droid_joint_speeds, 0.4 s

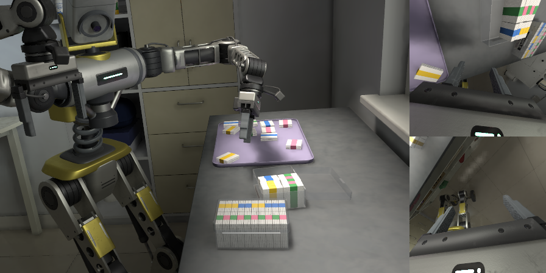R joints -6 113 33 114 -58 102 -144, 316 -342 308, 0 0 -100, 0 -100 0, 110. L joints 90 59 -93 107 -73 62 61, 446 166 120, 9 -50 -86, 29 -82 50, 57. Torso joints 366. Base. Camera 1012 -797 518, -56 76 -33, 82 57 -8

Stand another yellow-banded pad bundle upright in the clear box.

[0.00, 0.00, 0.00, 0.00, 0.00, 0.00, 0.00, 0.00, -0.05, 0.21, -0.02, 0.03, 0.26, 0.10, 0.39, 0.48, 0.000, 0.000, 0.000, 0.000]
